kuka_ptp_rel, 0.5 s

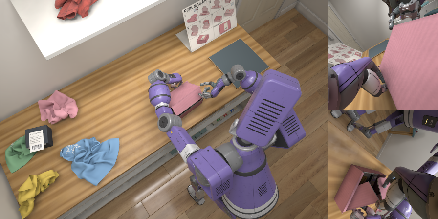R joints 48 46 -18 122 91 -72 -125, 460 -102 990, 73 52 -45, -68 65 -34, 25, tips 15 20 124, 15 75 124, 7 43 74, -10 40 66. L joints 91 3 -48 34 -92 79 109, 593 -35 880, -12 -14 -98, -1 99 -14, 0, tips 16 -39 122, 16 -58 123, 7 -44 69, -10 -40 61. Torso joints 433. Base. Camera 28 446 2212, 33 -23 -92, -53 -85 2

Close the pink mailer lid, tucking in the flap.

R: PTP_REL {A1 10.45, A2 -3.36, A3 -5.98, A4 -10.07, A5 4.91, A6 -11.06, A7 -13.11}
R: GRIP(32.4)
R: SET_thumb({thumb_x -0.5, thumb_y -4.2, thumb_z 0.0})
R: SET_index({index_x 0.5, index_y 8.0, index_z 0.9})
L: PTP_REL {A1 -0.19, A2 0.19, A3 -0.04, A4 0.57, A5 -0.04, A6 -0.03, A7 0.31}
L: GRIP(15.8)
L: SET_thumb({thumb_x -1.3, thumb_y 9.0, thumb_z 1.5})
L: SET_index({index_x -1.8, index_y -13.2, index_z 1.7})
L: SET_middle({middle_x -0.8, middle_y 0.6, middle_z 3.9})
L: SET_ring({ring_x 0.0, ring_y 0.0, ring_z 5.9})
